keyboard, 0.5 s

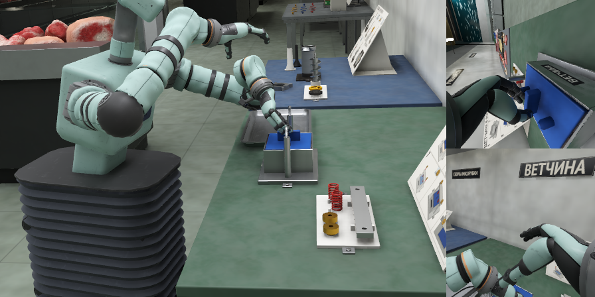R 44 227 1479, 33 67 67, 92 -38 -7, 81, tips 13 -10 103, 20 89 104, 6 90 105. L 141 451 1497, 66 74 -14, 19 2 98, 22, tips 13 -22 105, 20 -56 105, 6 -57 106. Base. Camera 558, -2 31 95, 100 6 0

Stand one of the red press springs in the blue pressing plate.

L> d25 r61 w68 q3 j1
